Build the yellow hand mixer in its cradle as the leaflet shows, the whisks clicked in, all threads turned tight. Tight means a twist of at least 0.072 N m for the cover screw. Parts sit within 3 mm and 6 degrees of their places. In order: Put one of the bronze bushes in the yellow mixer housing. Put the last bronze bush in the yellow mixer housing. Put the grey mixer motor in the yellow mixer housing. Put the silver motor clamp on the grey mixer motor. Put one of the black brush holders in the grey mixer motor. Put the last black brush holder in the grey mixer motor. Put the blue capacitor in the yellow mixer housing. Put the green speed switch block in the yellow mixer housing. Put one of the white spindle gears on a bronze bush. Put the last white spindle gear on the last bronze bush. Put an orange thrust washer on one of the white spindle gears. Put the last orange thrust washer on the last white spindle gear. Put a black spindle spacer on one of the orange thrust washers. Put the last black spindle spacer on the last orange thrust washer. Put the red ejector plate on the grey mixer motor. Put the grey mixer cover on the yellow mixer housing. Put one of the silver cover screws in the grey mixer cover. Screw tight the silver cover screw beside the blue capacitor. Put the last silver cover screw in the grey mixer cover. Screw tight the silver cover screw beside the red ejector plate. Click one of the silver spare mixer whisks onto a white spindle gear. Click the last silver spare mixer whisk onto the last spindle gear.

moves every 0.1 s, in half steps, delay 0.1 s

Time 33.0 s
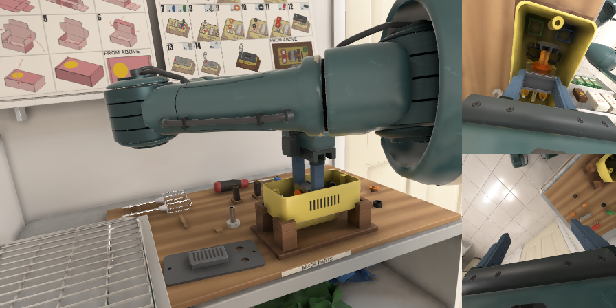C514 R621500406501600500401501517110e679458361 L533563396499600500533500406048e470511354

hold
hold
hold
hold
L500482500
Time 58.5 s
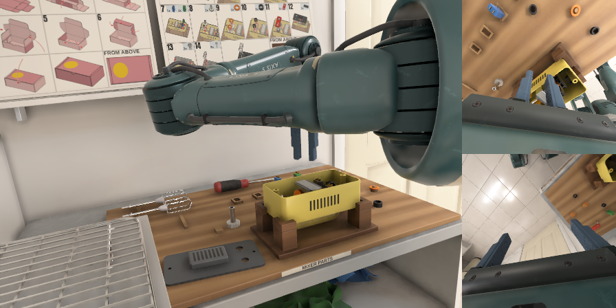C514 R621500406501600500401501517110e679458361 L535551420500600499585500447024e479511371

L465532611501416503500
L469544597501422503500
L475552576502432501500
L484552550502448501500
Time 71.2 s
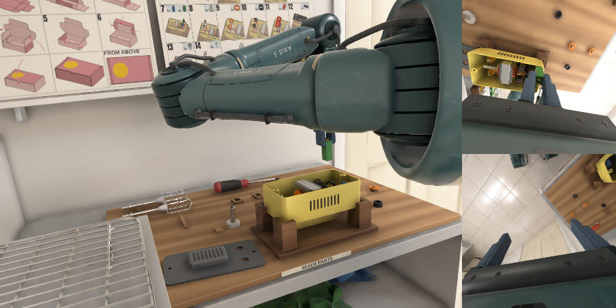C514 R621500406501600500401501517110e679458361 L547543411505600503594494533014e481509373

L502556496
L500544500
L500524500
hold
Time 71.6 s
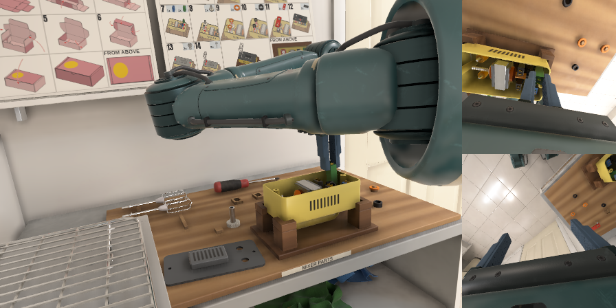C514 R621500406501600500401501517110e679458361 L548555408506600502594493533014e479513371

hold
hold
L500508500
L500516500
L500518500
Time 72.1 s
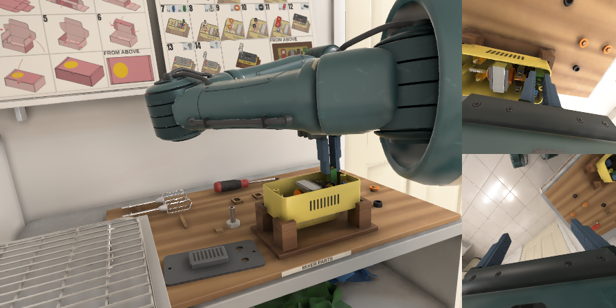C514 R621500406501600500401501517110e679458361 L548556408506600503594493533014e479513370

L500516500
hold
hold
hold
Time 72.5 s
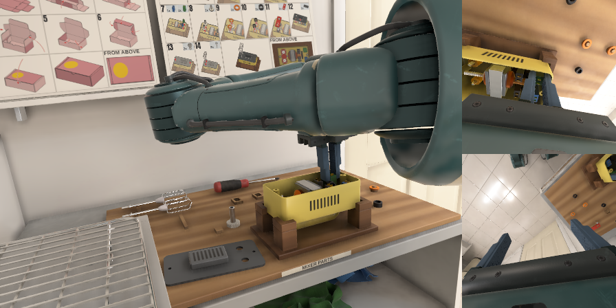C514 R621500406501600500401501517110e679458361 L548560408506600503594493533014e479514370

L500506500
L500512500
L500510500
hold
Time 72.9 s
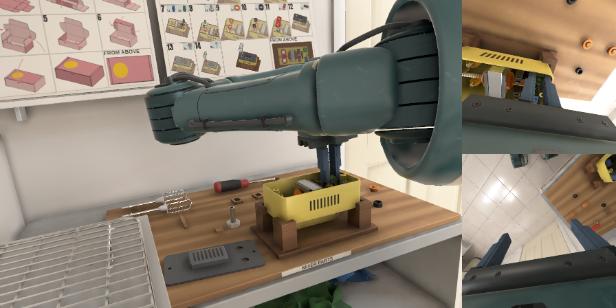C514 R621500406501600500401501517110e679458361 L548561408506600503594493533014e478514370

hold
L500502500
L500502500500500500510
L500500500500500500503
hold
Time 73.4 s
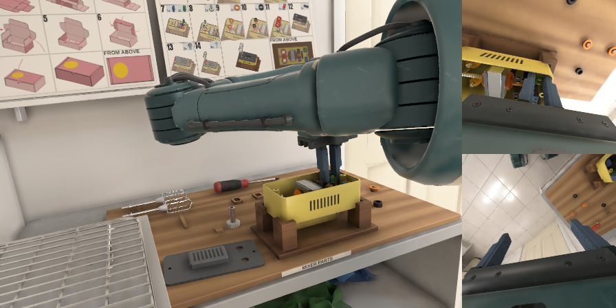C514 R621500406501600500401501517110e679458361 L547561408506600503594493533019e478514370

hold
hold
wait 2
L500482500
L494464498500498500500
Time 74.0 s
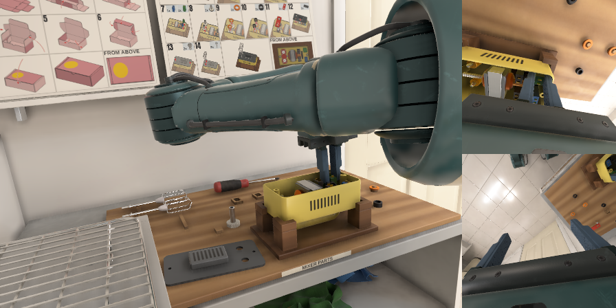C514 R621500406501600500401501517110e679458361 L548561408506600503594493533017e478514370

L467456486499488502500
L433458475499478502507
L402468464499470502500
L386480458497466501500
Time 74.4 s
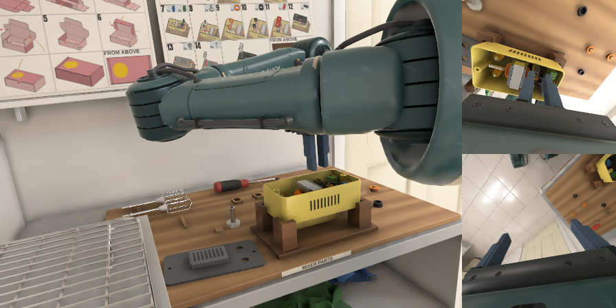C514 R621500406501600500401501517110e679458361 L538552404505600503590494544023e475511364

L379490453497464501500
L379494453499466502500
L378498455498466504500e482484374
L378502455497464503500e495492386
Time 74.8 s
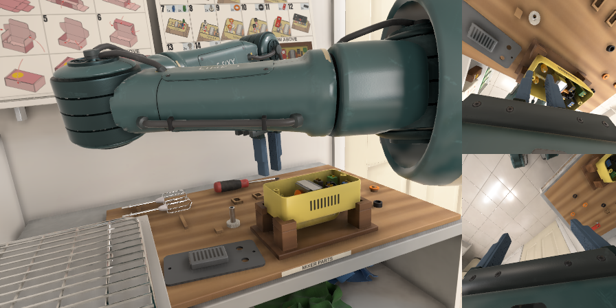C514 R621500406501600500401501517110e679458361 L512549395503600504575495566024e466506336

L380506455497464501500
L381510453497466501500
L379514453497466503500
L378518455498464504500e516492433
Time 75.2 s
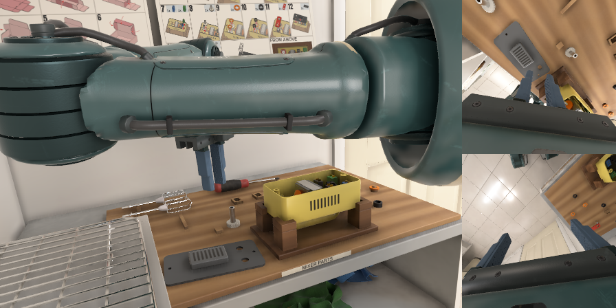C514 R621500406501600500401501517110e679458361 L485551384502600502555497583024e466504313

L382526456498464504500e515500448
L386534456497466501500
L397542460497468501500
L416548468499472502500
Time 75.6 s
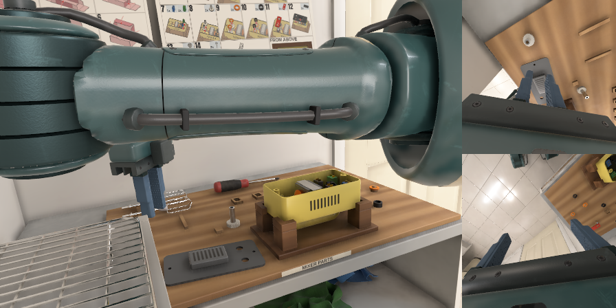C514 R621500406501600500401501517110e679458361 L460557375501600501532499595024e470503300

L446548480499478502500
L473540491499486502500
L492522499499494502500
L497508501499498502500
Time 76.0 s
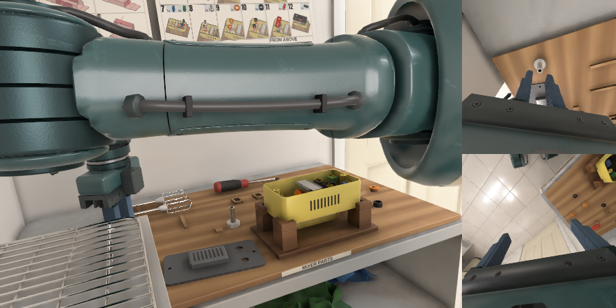C514 R621500406501600500401501517110e679458361 L450567371501600500518500598024e470502299

hold
L502500501
L502500501
L502510501
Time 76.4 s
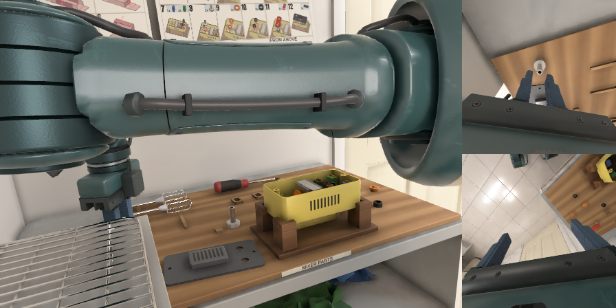C514 R621500406501600500401501517110e679458361 L450567371500600500518500598024e470502299

L499522502e498508506
L499530502e497508507
L499532502e497506507
L500528500e498504506
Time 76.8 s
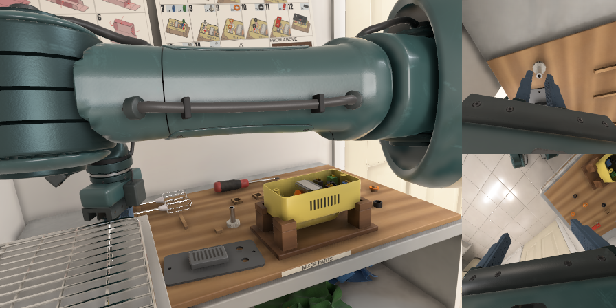C514 R621500406501600500401501517110e679458361 L450572371500600500518500598024e470503300

L500524500e498504506
L500516500e498502504
Le500502500
hold
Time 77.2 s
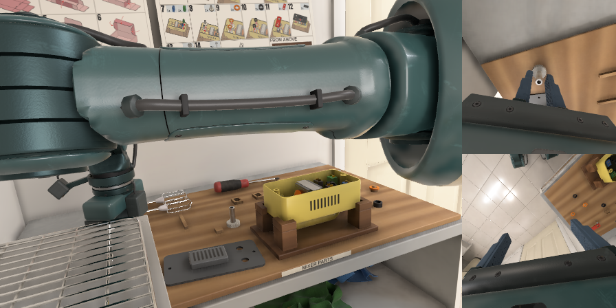C514 R621500406501600500401501517110e679458361 L450577371500600500518500598024e469504301

L500498500500500500476
hold
hold
hold
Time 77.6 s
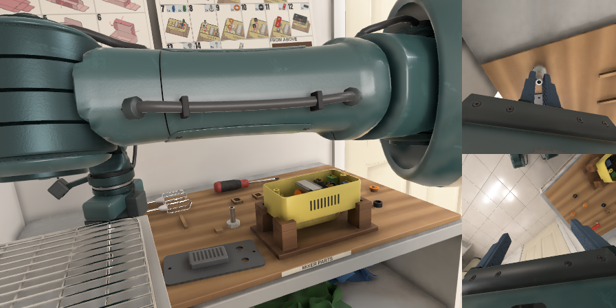C514 R621500406501600500401501517110e679458361 L450576371500600500518500598011e470504300

hold
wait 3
L502486501500502500500
L507470503500504500500
L527456509500514500500
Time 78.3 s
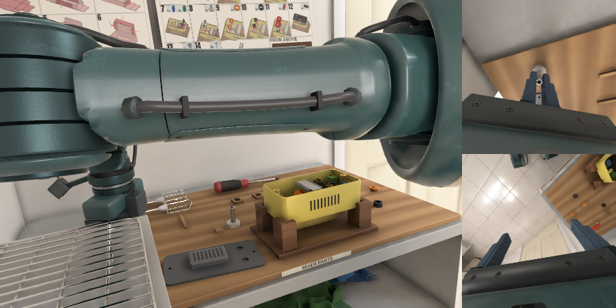C514 R621500406501600500401501517110e679458361 L450575372500600500518500598010e470504300

L549450518500524500500
L575444528500534500500e497502507
L594442534500542500500e493508517
L601442537500546500500
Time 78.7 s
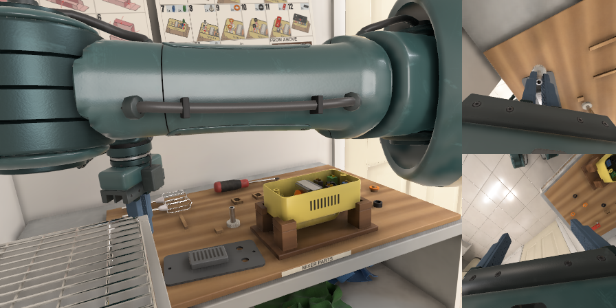C514 R621500406501600500401501517110e679458361 L460565375500600500534500594010e470503300

L605446539499546497500
L605450539499544497500
L607452539500544500500
L609454540500544500500e487516590
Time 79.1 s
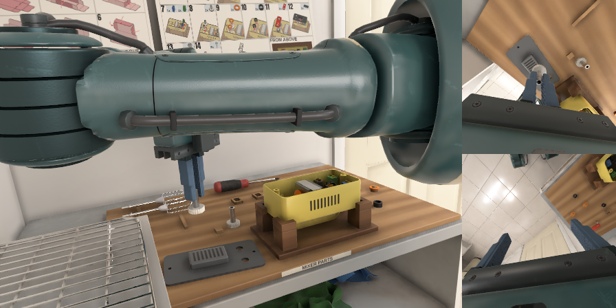C514 R621500406501600500401501517110e679457361 L483553383499600500564500577010e467503310

L611456541499546497500
L609458540501544498500
L603468538501542498500
L587490531500536500500
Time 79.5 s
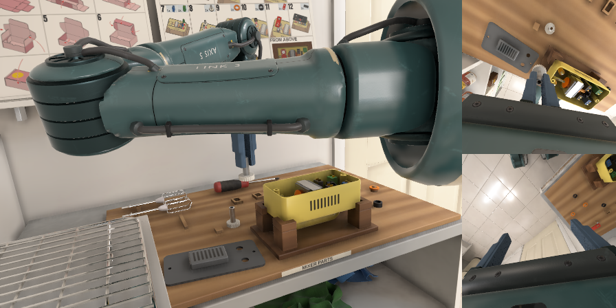C514 R621500406501600500401501517110e679458361 L506543392499600500586501551010e465506331

L560516522500524500500
L530540512501512498500
L509556504501504498500
L500554500
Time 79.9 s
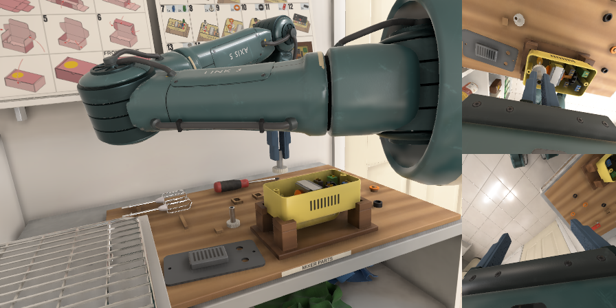C514 R621500406501600500401501517110e679458361 L520545397499600500594501534010e467508346

L498542499
L498524499
hold
L500500500
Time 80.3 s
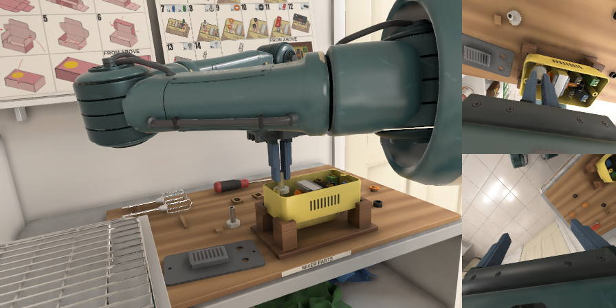C514 R621500406501600500401501517110e679458361 L520554397500600500594500533010e467508344

hold
L500500500
L502504501
L502510501
L502512501
L500510500
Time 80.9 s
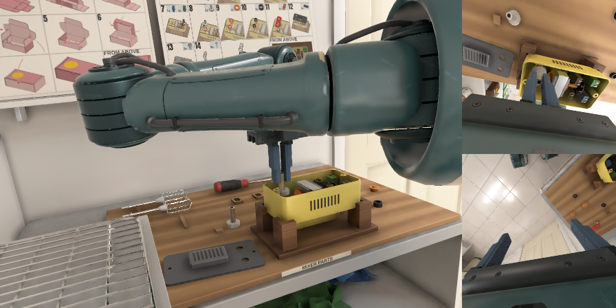C514 R621500406501600500401501517110e679458361 L520555397500600500594500533010e467508344

L500506500
hold
hold
L500508500
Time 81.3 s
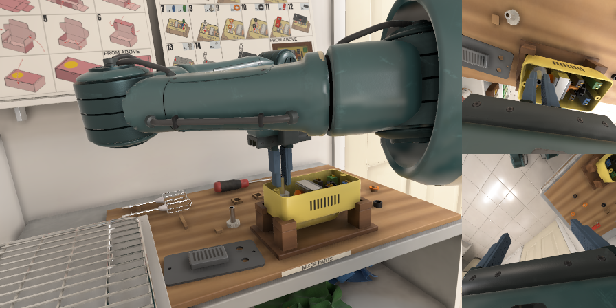C514 R621500406501600500401501517110e679458361 L520557397500600500594500533010e467508344

L500514500
L500510500
hold
hold
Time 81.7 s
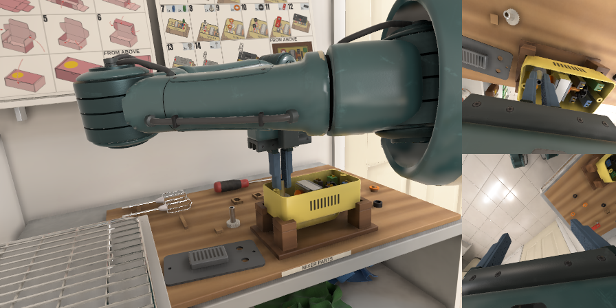C514 R621500406501600500401501517110e679458361 L520558397500600501594500533010e467508344

L500502500
L500500500500500500510
L500500500500500500506
hold
hold
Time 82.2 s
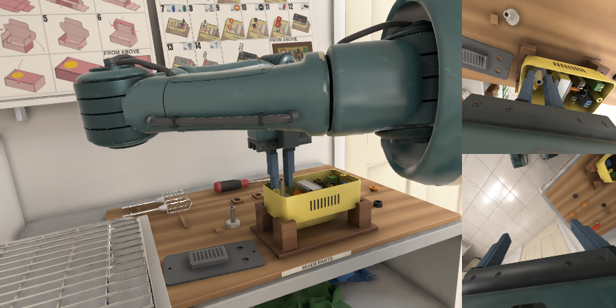C514 R621500406501600500401501517110e679458361 L520558397500600500594500533017e467508344

hold
hold
L500484500
L498466499
L497452503500498500500
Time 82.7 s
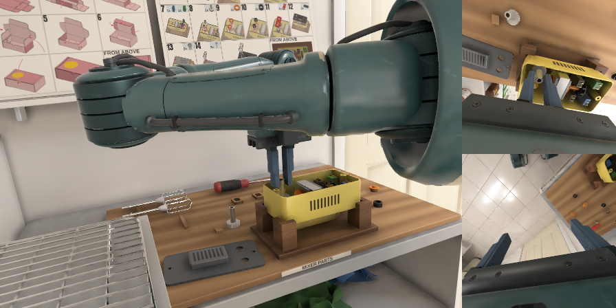C514 R621500406501600500401501517110e679458361 L520556397500600501594500533016e467508344

L488448508500492500508
L457468521500480500500
L425498536498466499500
L411528544498458499500
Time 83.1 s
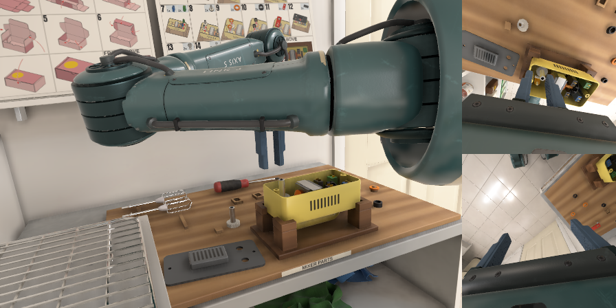C514 R621500406501600500401501517110e679458361 L514548400500600501590500543024e467508343

L414552542500456500500
L430566534501460503500
L450570523501464503500
L473560513502474501500
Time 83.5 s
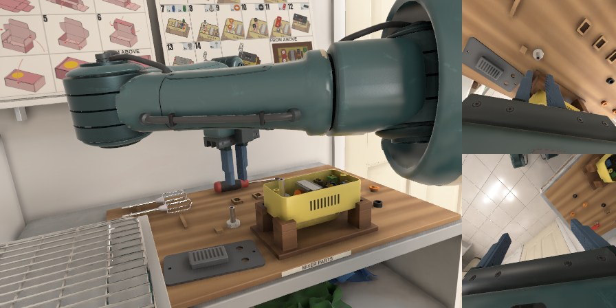C514 R621500406501600500401501517110e679458361 L497559408500600500573500569024e466507340

L490544504500482500500
L497524503
hold
hold
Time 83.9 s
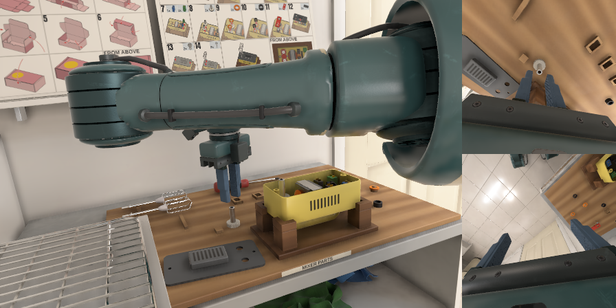C514 R621500406501600500401501517110e679458361 L495567410500600499564500577024e466508340

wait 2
L500510500
L500524500
L501532498
L500532500
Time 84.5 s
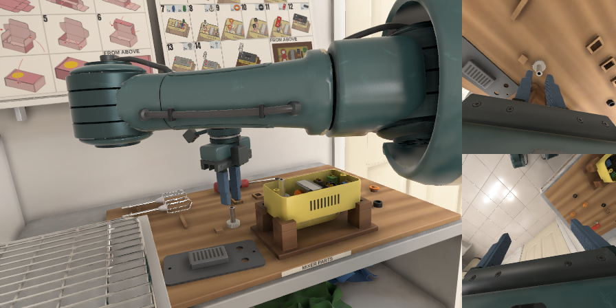C514 R621500406501600500401501517110e679458361 L495569410500600500565500576024e466508340

L500528500
L500524500
L500514500
hold
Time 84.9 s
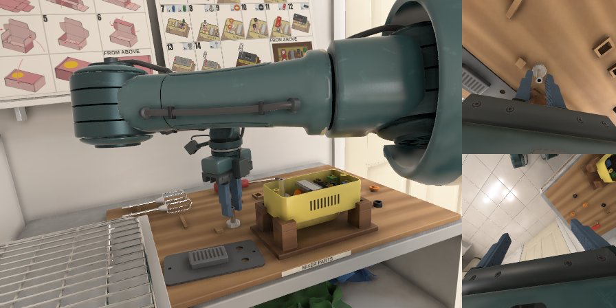C514 R621500406501600500401501517110e679458361 L495576410500600500565500576024e466508341

L500500500
L501500498500500500476
hold
L500500500
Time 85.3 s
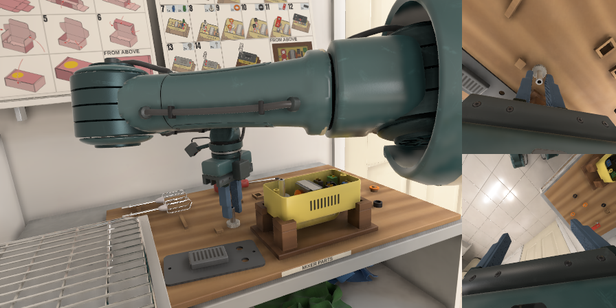C514 R621500406501600500401501517110e679458361 L495576409500600500565500576018e466508341

hold
hold
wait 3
L500484500
L502466501500504500500
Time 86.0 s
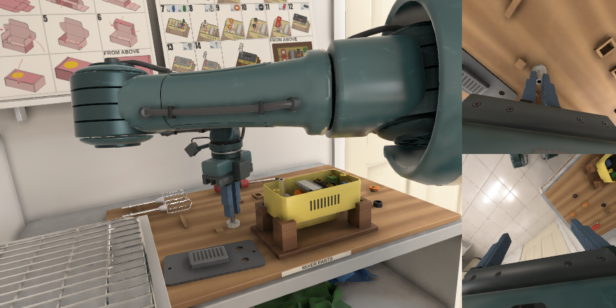C514 R621500406501600500401501517110e679458361 L495576410500600500565500576011e466508341

L503440497500512500500
L507420492500518500500
L519402484500524500500
L537390474500530500500
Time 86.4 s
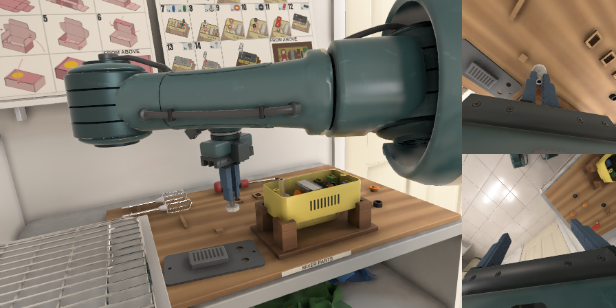C514 R621500406501600500401501517110e679458361 L496564409500600500570500571011e466507339

L553396459500534500500
L569412446498534499500
L585438435498532499500
L591466431498532499500
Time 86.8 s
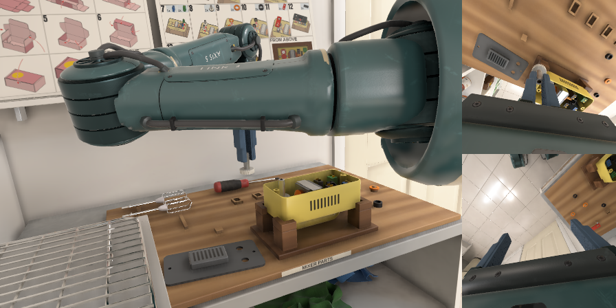C514 R621500406501600500401501517110e679458361 L507542401500600501585500553011e466506339

L575502442498526499500
L555534460498520499500
L531556478
L509564493
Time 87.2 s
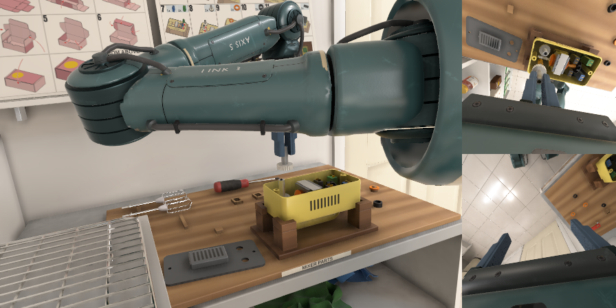C514 R621500406501600500401501517110e679458361 L522541388499600500594501535011e467507342

L501558498501500498500
L500546500e497504492
L500524500e498506499
hold
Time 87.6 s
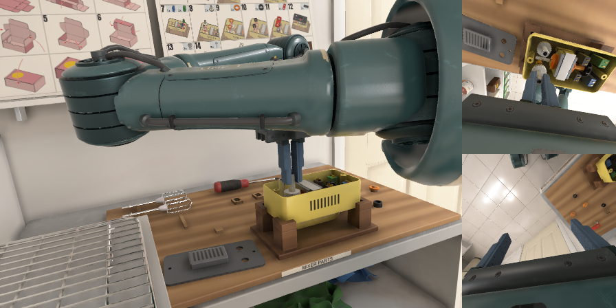C514 R621500406501600500401501517110e679458361 L524553387500600500594500533011e466507339

L500500500
hold
hold
L500504500
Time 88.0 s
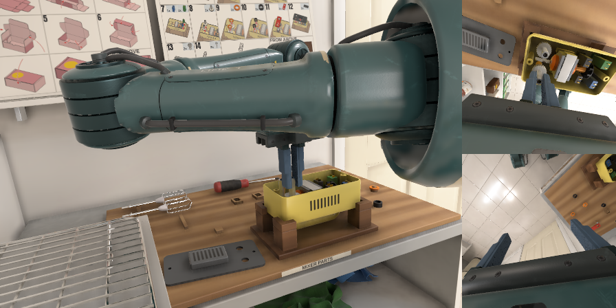C514 R621500406501600500401501517110e679458361 L524554387500600500594500533011e466507339

L500510500
L500512500
L500510500
hold
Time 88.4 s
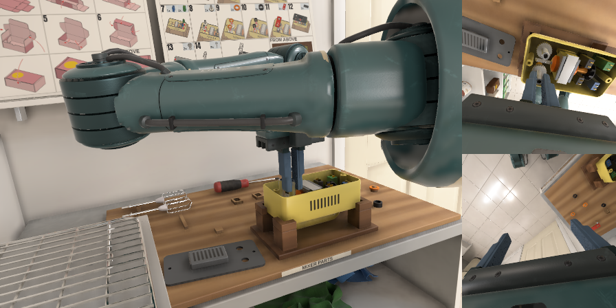C514 R621500406501600500401501517110e679458361 L524556387500600500594500533011e466507339

L500502500
hold
hold
L500506500
L500514500
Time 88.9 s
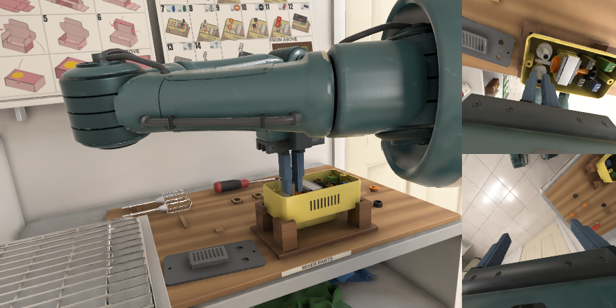C514 R621500406501600500401501517110e679458361 L524557387500600500594500533011e466507339

hold
L500504500
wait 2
L500502500
L500500500500500500510
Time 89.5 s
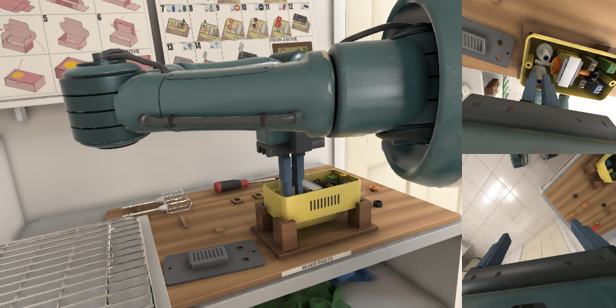C514 R621500406501600500401501517110e679458361 L524558387500600500594500533011e466507339

L500500500500500500505
hold
hold
hold
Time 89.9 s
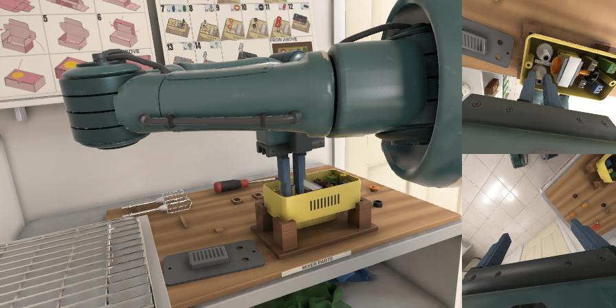C514 R621500406501600500401501517110e679458361 L524558387500600500594500533016e466507339

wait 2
L500484500
L502466501
L505450504
L513444512500502500519
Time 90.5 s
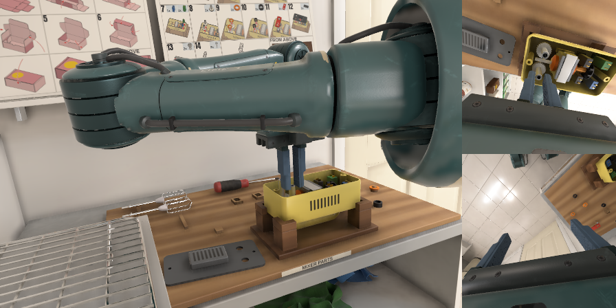C514 R621500406501600500401501517110e679458361 L524553387500600500594500534016e466507339

L540456534498506499500
Re502500501 L567474558498508499500e537510615
L583488573499508502500
L589496578501508503500
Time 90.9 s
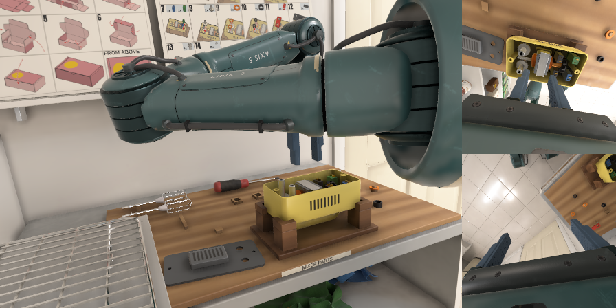C514 R621500406501600500401501517110e679458361 L534545397500600500596500529035e470509355

L592506576500510500500
L591510578501510498500
L589516578501510498500
L589522578503510499500
